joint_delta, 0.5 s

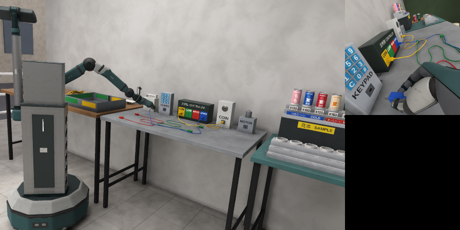R joints 88 45 84 -7 77, 126 -764 870, 61 -58 -54, -75 -64 -16, 5, tips 16 33 125, 15 61 125, 7 45 63. Torso joints 485. Base. Camera -1942 -469 1293, 95 -21 -22, -20 -98 9

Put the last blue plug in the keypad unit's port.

R491557392634599495t502513496i502487496m500500500 B500500500
